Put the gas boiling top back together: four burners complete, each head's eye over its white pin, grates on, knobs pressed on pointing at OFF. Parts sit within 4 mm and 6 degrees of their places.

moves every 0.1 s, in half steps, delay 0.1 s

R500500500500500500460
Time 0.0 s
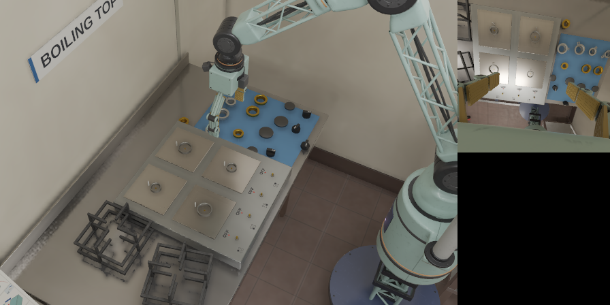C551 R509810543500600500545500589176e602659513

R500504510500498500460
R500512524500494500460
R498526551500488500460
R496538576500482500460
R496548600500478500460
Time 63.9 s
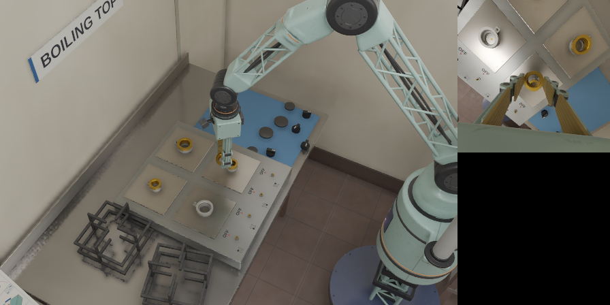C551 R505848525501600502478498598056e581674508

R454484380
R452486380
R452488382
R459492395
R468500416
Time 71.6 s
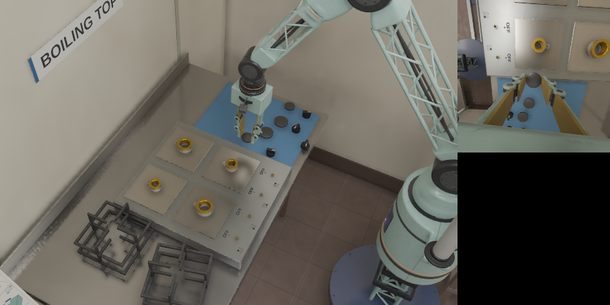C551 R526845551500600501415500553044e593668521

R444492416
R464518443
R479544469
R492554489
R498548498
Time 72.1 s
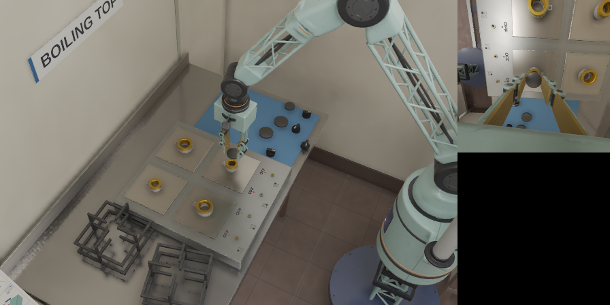C551 R515848535501600501415500553044e585672514

R500528502
hold
R500502500
hold
hold
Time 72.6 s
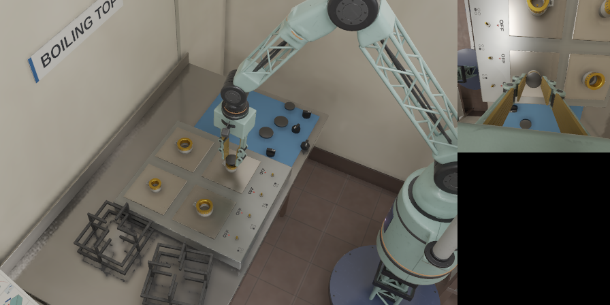C551 R515853535500600500415500553044e583674515

hold
R502510500
R502520502
R502524502
R502518500
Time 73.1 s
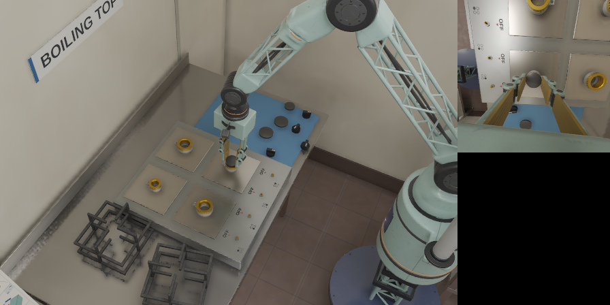C551 R516856535500600500415500553044e581676516

R500510500
hold
hold
hold
R500500500500500500513
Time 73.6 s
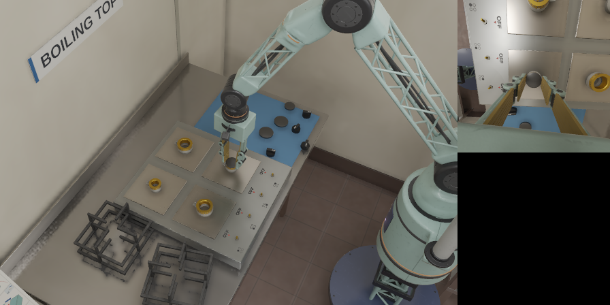C551 R516858535500600500415500553044e580676516

hold
hold
hold
R500492500
R500476500
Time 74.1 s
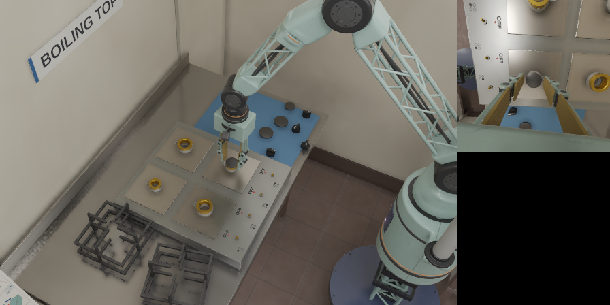C551 R516858535500600500415500553058e581676516

R505452507
R513432520
R529430544500500500517
R546446571
R560472596
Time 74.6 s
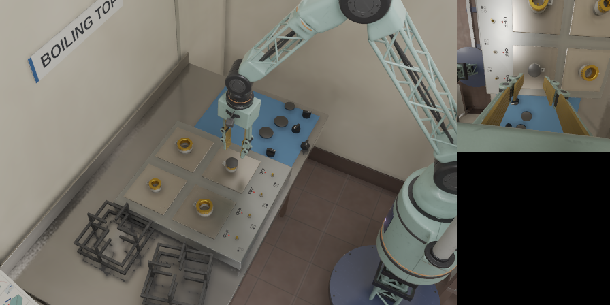C551 R521843543499600500415499553069e592667518

R566492607
R571506610
R571512610
R570518608
R568528608
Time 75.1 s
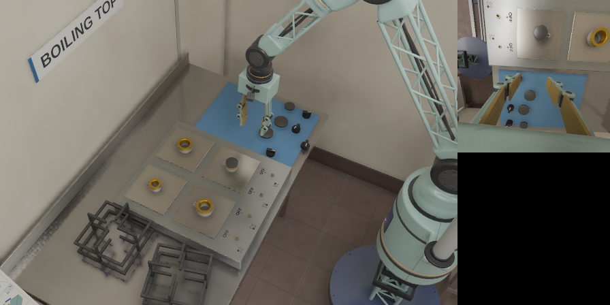C551 R538844571499600499415500553075e602666535

R563548601
R557570590
R544590570
R529598544
R514588522
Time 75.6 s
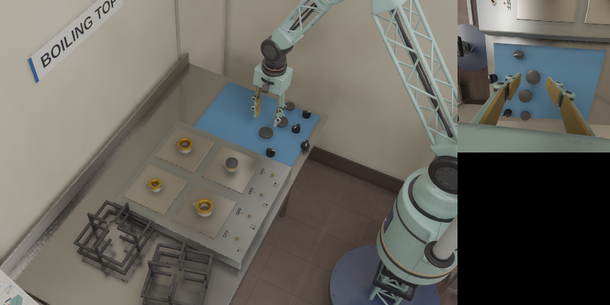C551 R551862591499600498415500553075e600676554

R505566507
R502540502
R500518498
R500506500
hold
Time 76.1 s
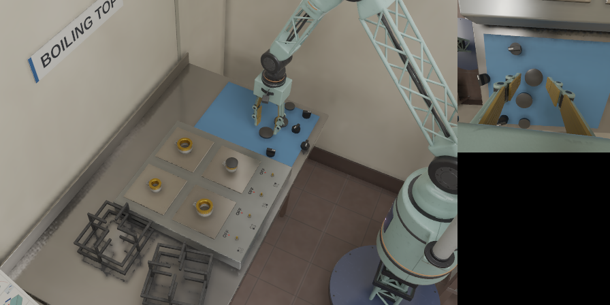C551 R552871592500600500415500553075e595682558

hold
hold
hold
R500516500
R500532500
R498542502
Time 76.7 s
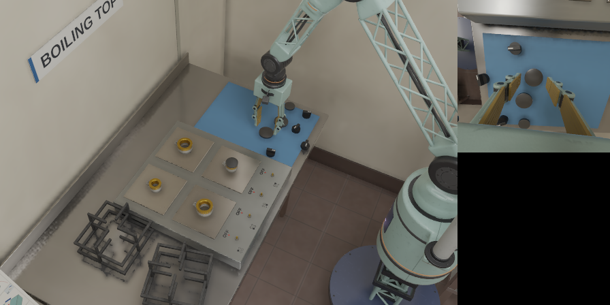C551 R552874592500600500415500553075e594684559

R500538500500500500474
R500522500
hold
hold
hold
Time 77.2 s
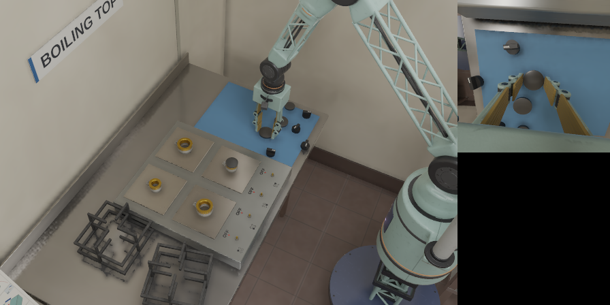C551 R552879592500600500415500553059e591688561

hold
R500496500
R500484500
R498464498
R485438494
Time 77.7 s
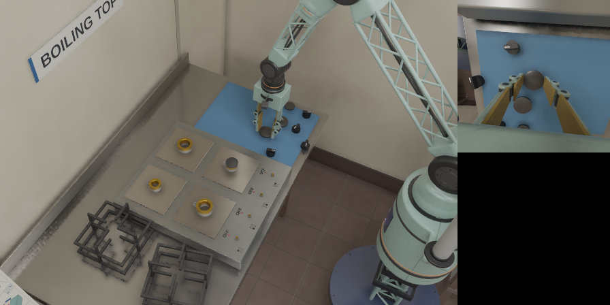C551 R552876592500600500415500553059e593686560

R467420487
R439418474
R415430463
R396448456
R387460454
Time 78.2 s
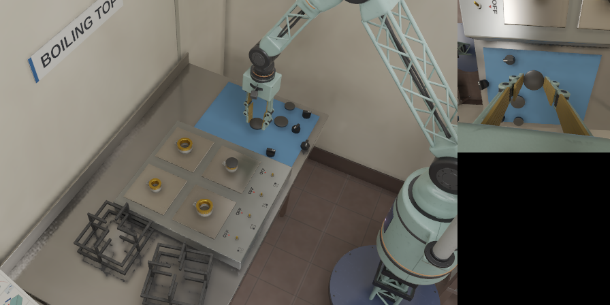C551 R535858585501600500415501553059e592678547

R385470452
R384472450
R384472450
R385470452
R385470452
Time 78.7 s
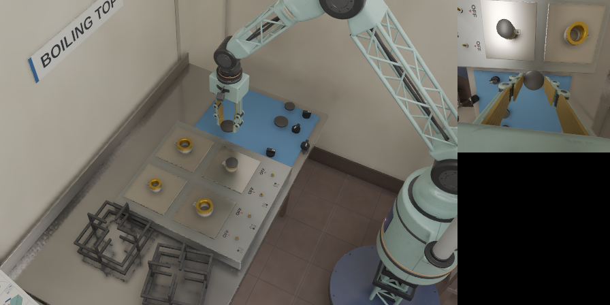C551 R506850572502600500415501553059e581683536

R385470452
R385474452
R389476453
R402486459
R420500467
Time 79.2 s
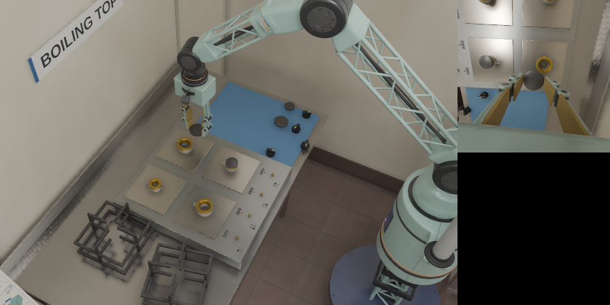C551 R478844561502600500415501553059e568692527

R450522480
R476538492
R494546499
R498540500
R502524500
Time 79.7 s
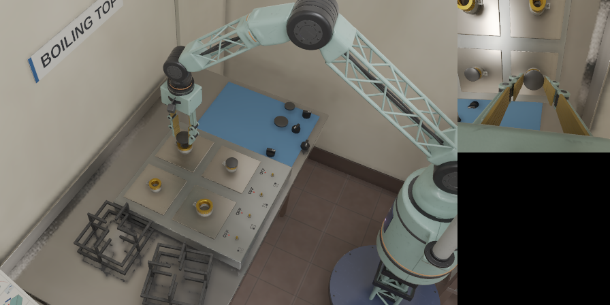C551 R471852558500600500415500553059e562699527

R502512500
hold
hold
hold
R500508502
R502518502
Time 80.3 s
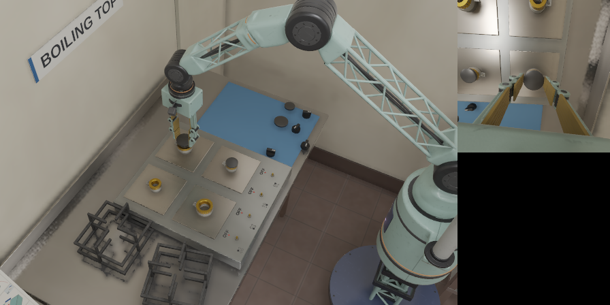C551 R471854558500600500415500553059e562700527

R502524502
R500520502
hold
R500504500
hold
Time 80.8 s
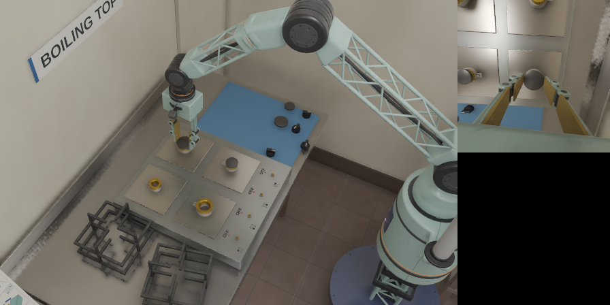C551 R471858558500600500415500553059e560702528

hold
R500502500500500500513
hold
hold
R500500500
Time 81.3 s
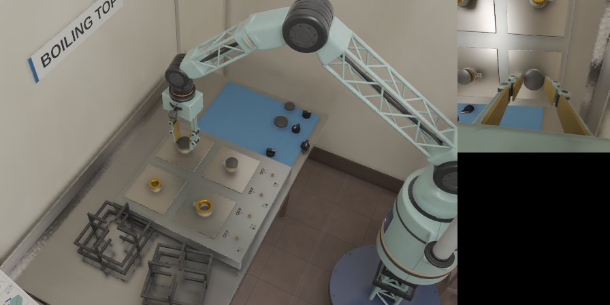C551 R471858558500600500415500553072e560702528

R500496500
R500482500
R502464502
R515440508500504500500
R533428517500508500503
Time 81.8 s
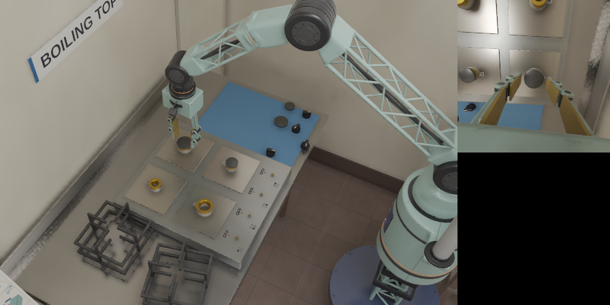C551 R472852558500600500416499554072e563698527

R564438532500514500500
R591458546500518498500
R608484555500522498500
R613500560500524498500
R617510560499524496500
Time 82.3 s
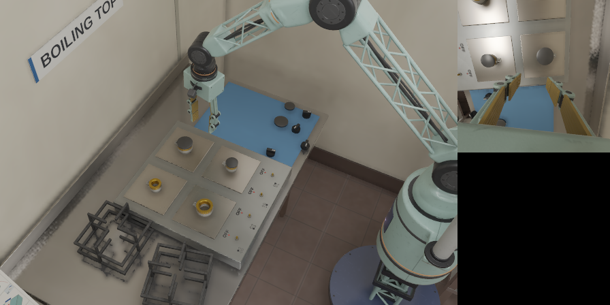C551 R494842570498600501425498567075e579683533

R617510560499524496500
R617510560499524496500
R617510560499524496500
R617512560499524496500
R617512560501524496500
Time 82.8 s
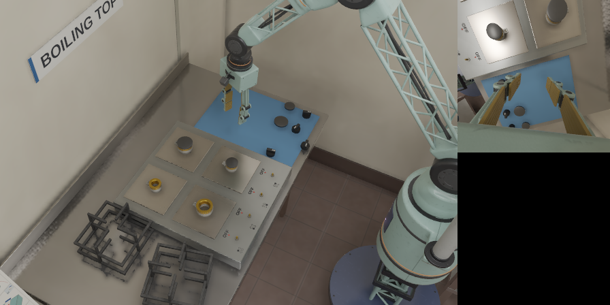C551 R524845585498600500441499581075e594674542

R617514560501524496500
R615520560501522496500
R615526560499522496500
R613532559501524496500
R606544556501522496500
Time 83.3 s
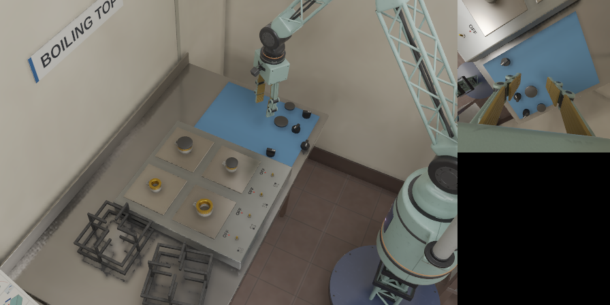C551 R554851600498600500459500591075e608671554

R593558548501520496500
R564574534501514496500
R537580518
R513570508
R505550503
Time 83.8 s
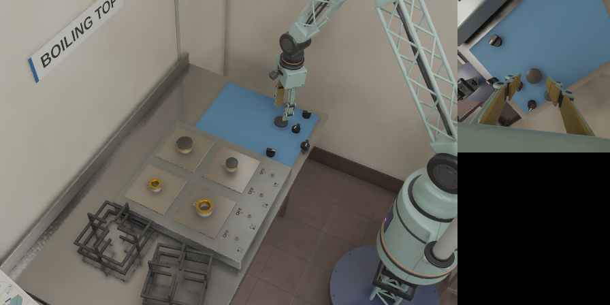C551 R569868608499600499469501595075e608679567

R500526500
hold
R498502500
hold
R500500500500502500500
